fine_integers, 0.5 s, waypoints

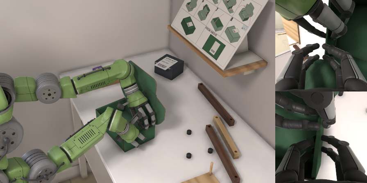R 609 -117 45, 57 14 -81, 10 -99 -10, 3, tips 19 -13 144, 18 6 144, -18 5 144, -18 -15 144. L 661 -115 97, 9 -60 -80, 1 80 -60, 6, tips 19 10 145, 18 -12 147, -18 -12 147, -18 12 147. Base. Camera -39 -1045 1125, 46 66 -59, 82 -57 0
60913,-11729,4467,-28702,-1042,-9077,338,1874,-1318,14446,1842,620,14401,-1842,493,14392,-1842,-1525,14374,66100,-11540,9668,-349,29002,-9624,578,1863,963,14471,1842,-1215,14686,-1842,-1188,14676,-1842,1206,14666,0,0,0

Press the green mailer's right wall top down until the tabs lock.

60880,-11589,4499,-28633,-985,-8997,0,1853,-734,14155,1842,201,14232,-1842,-89,14118,-1892,-1892,14492,65876,-11495,6978,-352,29147,-9481,4097,1563,4546,15180,1842,-1181,14675,-1842,-1198,14672,-1842,3143,15173,1,-1,1
